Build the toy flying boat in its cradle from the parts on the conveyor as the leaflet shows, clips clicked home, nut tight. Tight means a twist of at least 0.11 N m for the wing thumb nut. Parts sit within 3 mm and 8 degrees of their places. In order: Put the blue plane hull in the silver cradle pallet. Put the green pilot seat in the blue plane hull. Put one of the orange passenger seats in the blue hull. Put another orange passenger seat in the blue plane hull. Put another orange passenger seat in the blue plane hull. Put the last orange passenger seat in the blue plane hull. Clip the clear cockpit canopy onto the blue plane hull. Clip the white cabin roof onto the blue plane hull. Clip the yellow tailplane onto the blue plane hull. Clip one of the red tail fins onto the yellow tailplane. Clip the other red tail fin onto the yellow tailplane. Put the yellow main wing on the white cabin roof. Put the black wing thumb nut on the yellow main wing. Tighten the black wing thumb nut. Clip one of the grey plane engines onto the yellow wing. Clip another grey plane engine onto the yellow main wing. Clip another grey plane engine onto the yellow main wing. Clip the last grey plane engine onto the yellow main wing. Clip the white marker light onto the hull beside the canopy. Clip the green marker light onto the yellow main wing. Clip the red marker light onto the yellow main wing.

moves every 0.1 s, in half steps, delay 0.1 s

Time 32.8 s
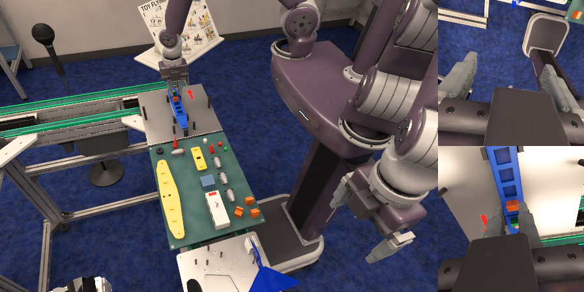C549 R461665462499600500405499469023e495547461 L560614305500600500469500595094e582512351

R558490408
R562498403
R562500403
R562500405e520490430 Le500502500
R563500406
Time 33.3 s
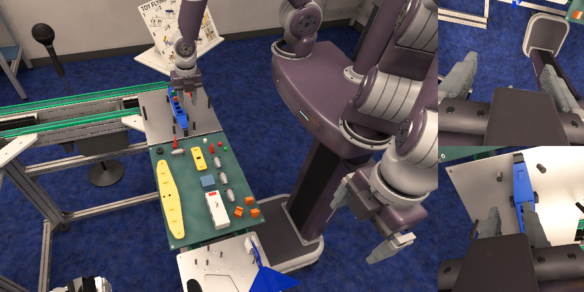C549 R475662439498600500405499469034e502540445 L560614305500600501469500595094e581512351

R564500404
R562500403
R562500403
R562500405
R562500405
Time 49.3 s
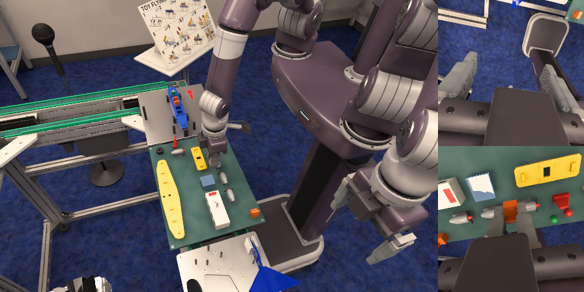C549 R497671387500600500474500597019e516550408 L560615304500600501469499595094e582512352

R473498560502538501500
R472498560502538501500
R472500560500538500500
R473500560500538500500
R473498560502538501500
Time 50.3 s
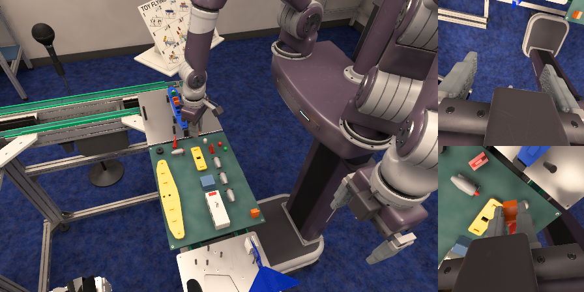C549 R481671417501600500542499591019e502548428 L560614305500600501469499595094e582512352

R472498560500538500500
R472498560502538501500
R472500560502538501500
R472498560502538501500
R472498560502538501500
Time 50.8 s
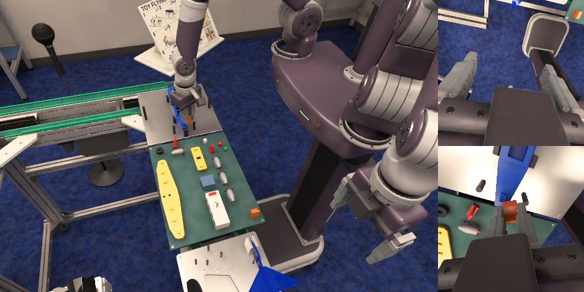C549 R474671433500600500571500570019e497548440 L560614305500600501469499595094e582512352

R472498558502538501500
R472498558500538500500
R475498552500536500500
R479498548502530501500
R485498535502522501500
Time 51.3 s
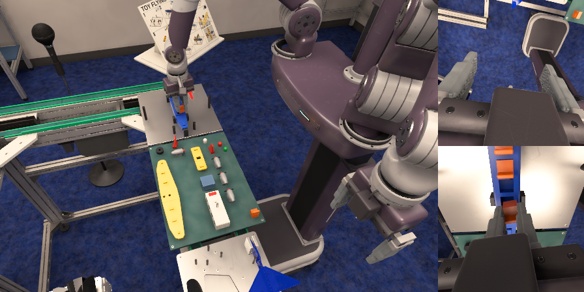C549 R466671447501600500591499542019e494550451 L560614305500600501469499595094e582512352

R490498522502516501500
R495498511
hold
hold
hold
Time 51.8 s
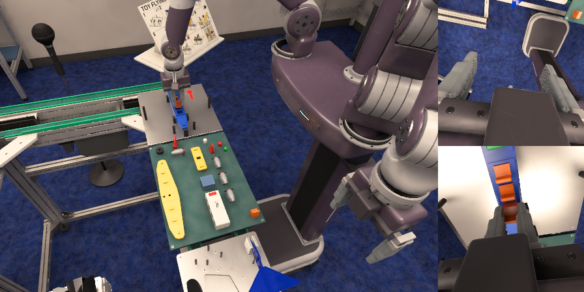C549 R463671453501600501595499531019e493550454 L560614305500600501469499595094e582512352

hold
hold
hold
R503500499
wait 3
R500500500499500502500
R499500502497500501500
R501502503
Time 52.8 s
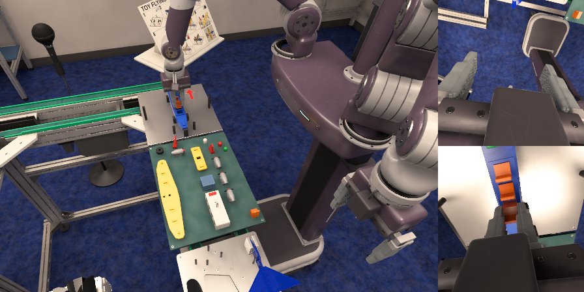C549 R463671453500600501595499531019e493551454 L560614305500600501469500595094e582512352

R502502501
R502504501
R502504501
R502506501
R502506501
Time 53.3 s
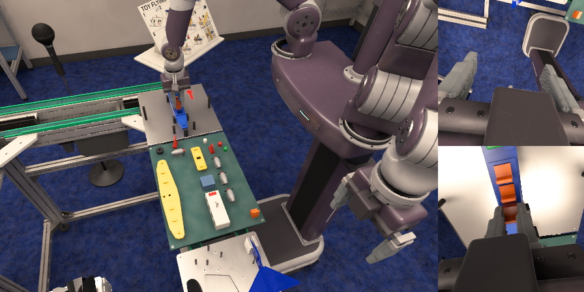C549 R463672453500600500595500531019e492552455 L560614305500600501469500595094e582512352

R502510501
R502512501
R502512501
R502508501
hold
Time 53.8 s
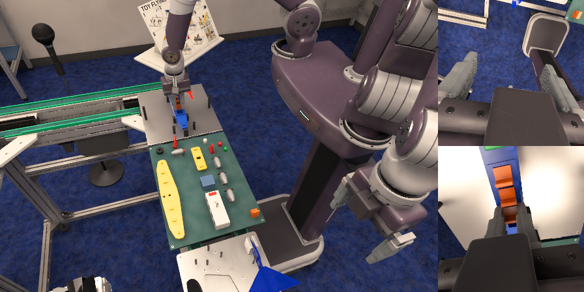C549 R463675453501600500595500531019e491554454 L560614305500600501469500595094e582512352

hold
hold
R502500501500500500514
R502500501500500500504
R502496501
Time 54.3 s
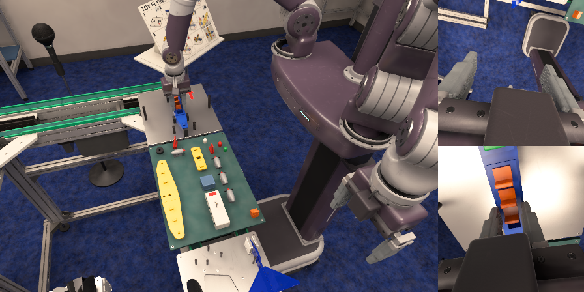C549 R463676453500600500595500531033e491554454 L560614305500600501469500595094e582512352

R504472502
R507446499
R516426483
R527426464500500500511
R541448437
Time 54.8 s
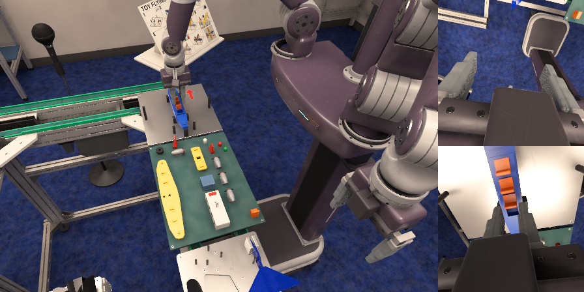C549 R466663449500600500595500531028e498543452 L560614305500600500469500595094e582512352

R552476416
R560492404
R562498403
R562500403
R563500406
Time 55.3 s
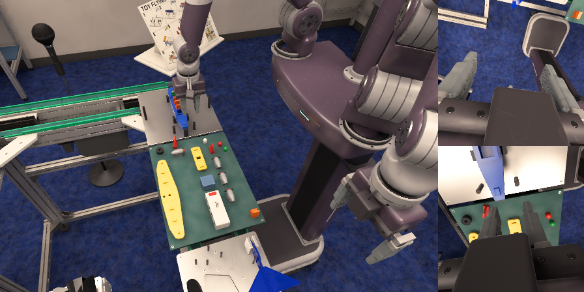C549 R478660428500600501595500531034e504539439 L560614305500600501469500595094e582512352

R563498406
R564500404
R564500404
R562500403
R562500403498500499500
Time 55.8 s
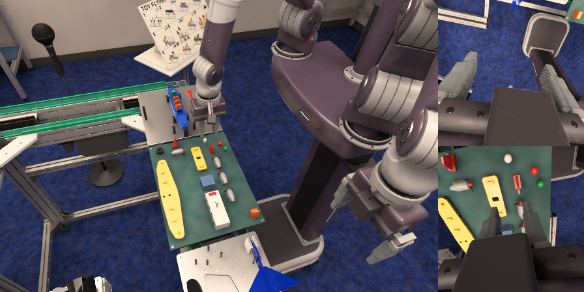C549 R494660402500600501595500531034e515539422 L560614305500600501469500595094e582512352

R562500405
R562498405
R562498405
R562498405
R563500406
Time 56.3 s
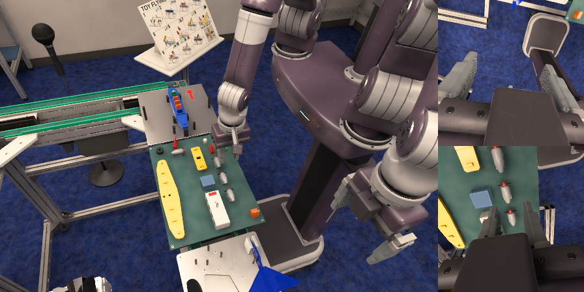C549 R510660377500600501595500531034e527541407 L560615304500600501469500595094e582512352

R563500406
R562502405
R561512407
R555526415
R538550444
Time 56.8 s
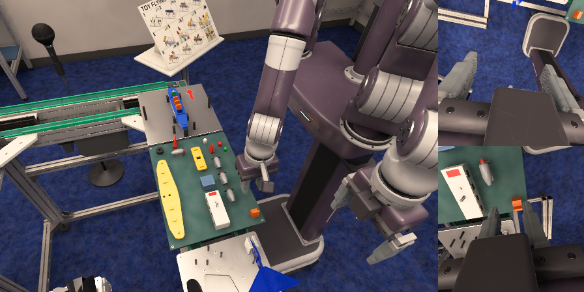C549 R525662352500600501595500531034e538549395 L560614304500600501469500595094e582512352

R518568475
R506564496
R502546501
R501524503
hold
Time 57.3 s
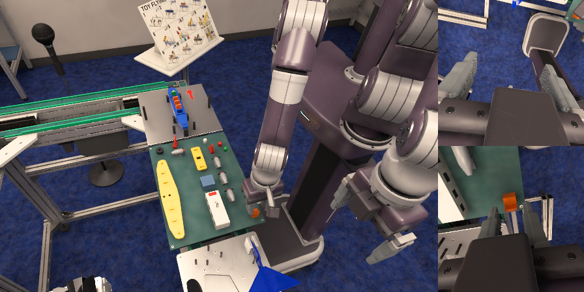C549 R529676347500600500595499531034e540562388 L560614305500600501469500595094e582512352

hold
hold
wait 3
R500498504
hold
hold
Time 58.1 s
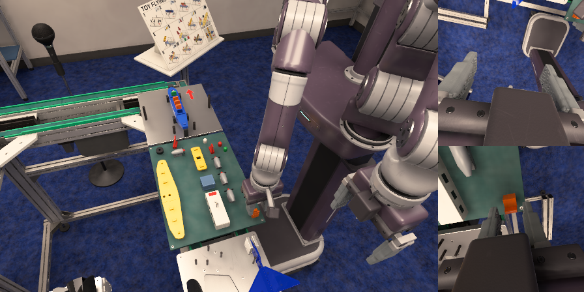C549 R529676347500600500595500531034e540563388 L560614304500600501469499595094e582512352

hold
R500512500
R500524500
R499526502
R499520502499500502500
R501512503
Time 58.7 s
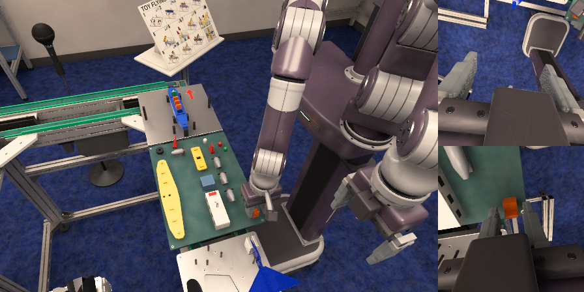C549 R528680347500600500595500531034e539566387 L560614304500600501469499595094e582512352

R503506503
hold
hold
R501498503500500500475
hold
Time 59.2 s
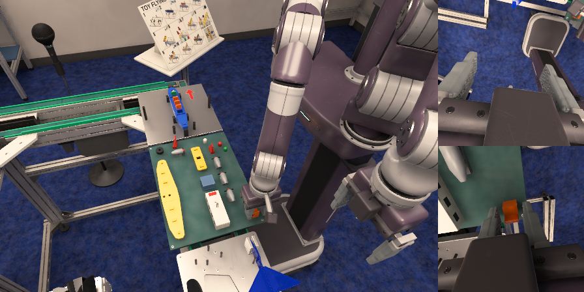C549 R528682347500600500595500531034e539568386 L560614305500600501469499595094e582512352

hold
hold
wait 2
R498472505
R492448514
R476442540
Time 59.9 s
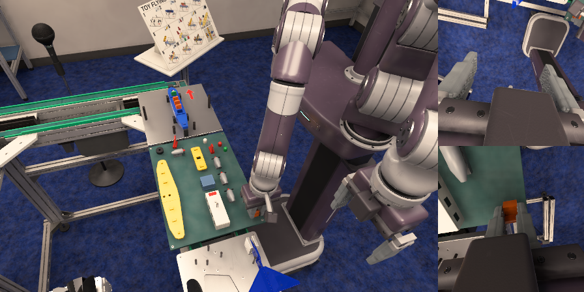C549 R528680347500600500595500531019e539566387 L560615304500600501469499595094e582512352

R460454572
R447472590
R442488597
R439498598
R440500596
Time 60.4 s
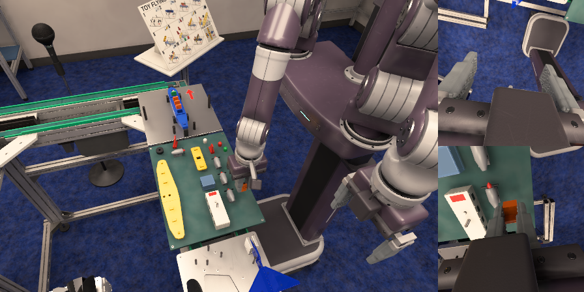C549 R518671364500600499595500531019e532553396 L560614305500600501469499595094e582512352

R442500597
R441500599
R441500599
R441500599
R439498598
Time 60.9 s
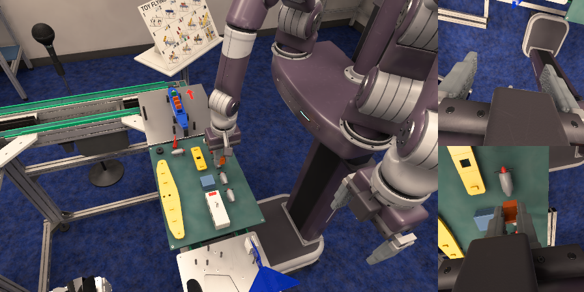C549 R500671391500600499595500531019e516548412 L560614305500600501469499595094e582512352

R439498598
R441498599
R441498599
R440500601
R439500600
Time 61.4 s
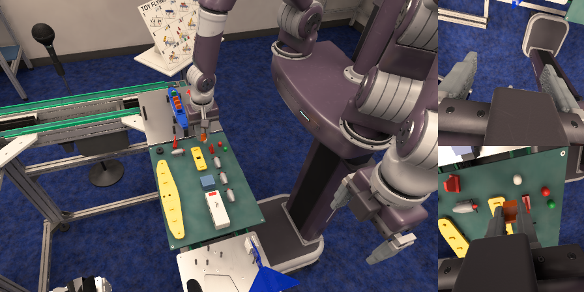C549 R485671416500600499595500531019e503547430 L560615304500600501469499595094e582512352

R439498598
R440498596
R446498588
R453500578
R465500559
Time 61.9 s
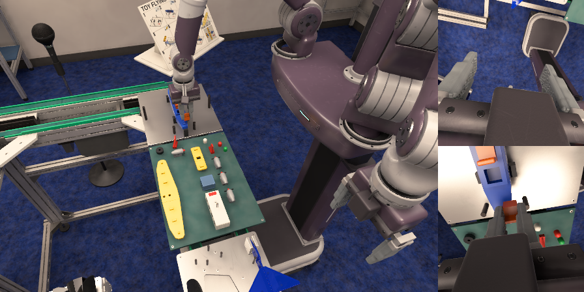C549 R470671440500600499595500531019e496549447 L560614305500600501469499595094e582512352

R476498540
R489498521
hold
R501500503500500500500
hold
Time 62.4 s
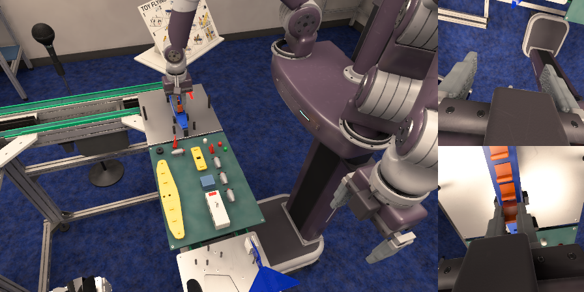C549 R465671447499600500595501531019e495550451 L560614305500600501469499595094e582512352

R502498501
hold
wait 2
R503498499
hold
hold
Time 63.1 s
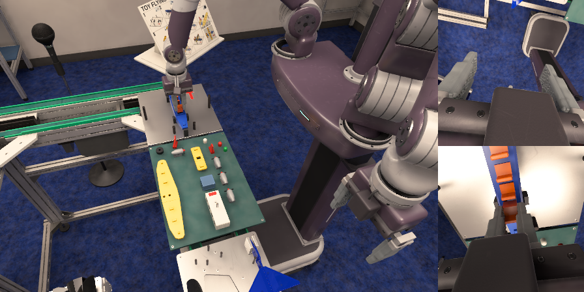C549 R465671447500600500595500531019e495550450 L560614305500600501469500595094e582512352

hold
R502502501
R501506503
R501508503
R502506501
R502506501
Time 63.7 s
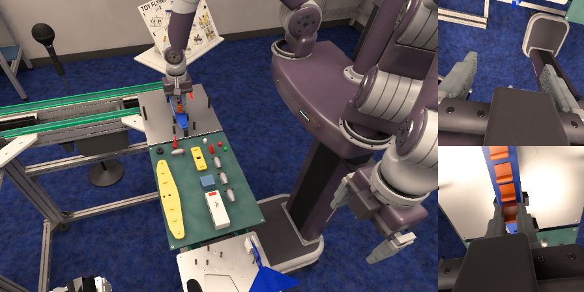C549 R465672447500600500595500531019e494551450 L560614305500600501469500595094e582512352

R502508501
R502512501
R502512501
R502510501
R504508502
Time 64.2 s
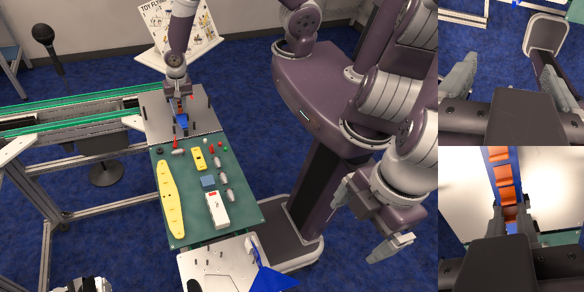C549 R465675447500600500595500531019e493553450 L560614305500600501469499595094e582512352

hold
hold
hold
R502500501500500500514
R502500501500500500504
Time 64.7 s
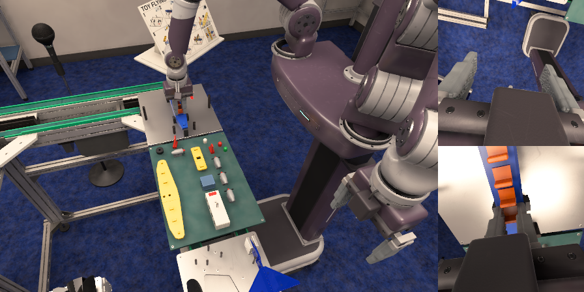C549 R465676447499600500595501531019e493554450 L560614305500600501469499595094e582512352

hold
hold
R502496501
R499474502
R503450499500498500500
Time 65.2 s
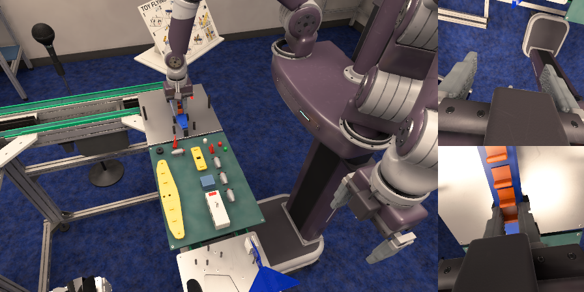C549 R465675447499600500595500531023e493554450 L560614305500600501469499595094e582512352

R507434488500492500500
R513434475500484500527
R519454458501474498500
R522476446501466498500
R522492440498462499500
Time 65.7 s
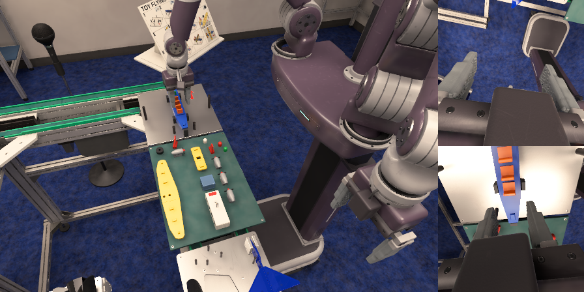C549 R468661440500600500590500544050e501542445 L560614305500600501469500595094e582512352

R522496440498462499500
R524498441498462499500
R526498441500462500500
R527498440500464500500
R525498439498464499500
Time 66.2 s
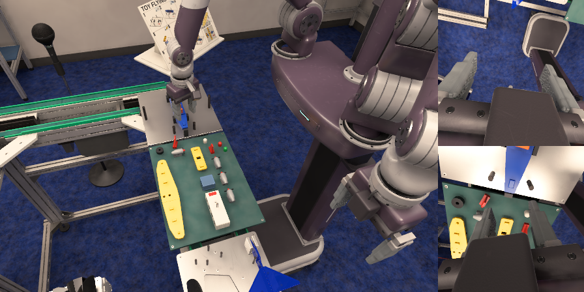C549 R473661426500600500572500569050e504542437 L560614305500600501469500595094e582512352

R524498441498462499500
R523500442498462499500
R524500441498464499500
R526498441498464499500
R526498441498462499500
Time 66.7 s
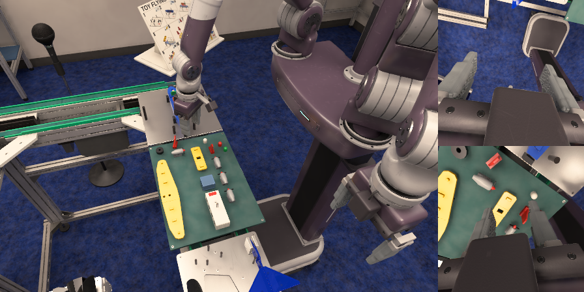C549 R480661408500600500542500591050e509542425 L560614305500600501469500595094e582512352

R524498441498462499500
R526500441498464499500
R526500441498464499500
R523500442498464499500
R523498442498462499500
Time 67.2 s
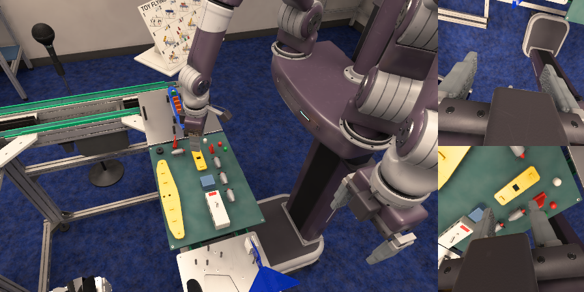C549 R485661393500600500513500599050e513544417 L560614304500600501469500595094e582512352

R525500443500462500500
R526506441500464500500
R523516442498464499500
R522530446498466499500
R515552467498478499500
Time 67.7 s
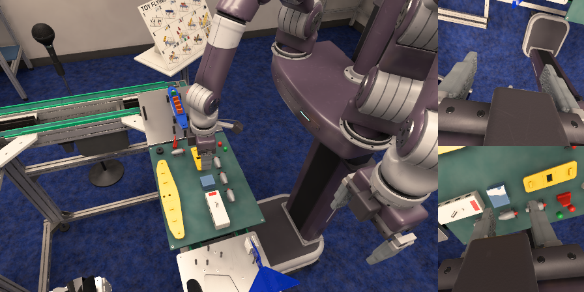C549 R491663377500600501479499598050e517549408 L560615304500600501469499595094e582512352

R507566490
R502560501
R500542504
R500520504
hold
